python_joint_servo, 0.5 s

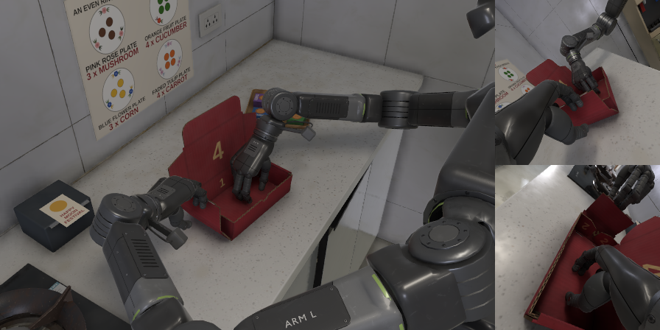R joints 60 26 -59 85 80 -71 -37, 495 -40 17, 0 -1 -100, 13 99 -1, 38, tips 15 18 124, 24 71 124, 6 71 124, -10 41 64, -22 40 58. L joints 66 50 -65 81 133 -62 -74, 507 162 100, 4 -45 -89, -8 89 -45, 32, tips 15 -23 124, 24 -70 125, 6 -71 125, -10 -40 66, -21 -39 59. Torso joints 276. Base. Camera 14 676 777, 45 -65 -62, -82 -57 0
right.servo_j([1.042, 0.461, -1.023, 1.483, 1.396, -1.231, -0.645])
right.gripper.move(0.038)
right.move_thumb(0.015, 0.018, 0.124)
right.move_index(0.024, 0.071, 0.124)
right.move_middle(0.006, 0.071, 0.124)
right.move_ring(-0.010, 0.041, 0.064)
right.move_little(-0.022, 0.040, 0.058)
left.servo_j([1.152, 0.874, -1.138, 1.409, 2.313, -1.078, -1.294])
left.gripper.move(0.032)
left.move_thumb(0.015, -0.023, 0.124)
left.move_index(0.024, -0.070, 0.125)
left.move_middle(0.006, -0.071, 0.125)
left.move_ring(-0.010, -0.040, 0.066)
left.move_little(-0.021, -0.039, 0.059)
torso.move(0.276)
base.move(0.000, 0.000, 0.000)

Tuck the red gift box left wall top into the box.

right.servo_j([1.025, 0.461, -1.034, 1.471, 1.384, -1.219, -0.658])
right.move_thumb(0.015, 0.021, 0.124)
right.move_index(0.024, 0.073, 0.125)
right.move_middle(0.007, 0.074, 0.125)
right.move_little(-0.021, 0.040, 0.058)
left.servo_j([1.316, 0.700, -1.282, 1.385, 2.149, -1.135, -1.161])
left.move_middle(0.006, -0.071, 0.126)
left.move_ring(-0.010, -0.040, 0.067)
torso.move(0.274)
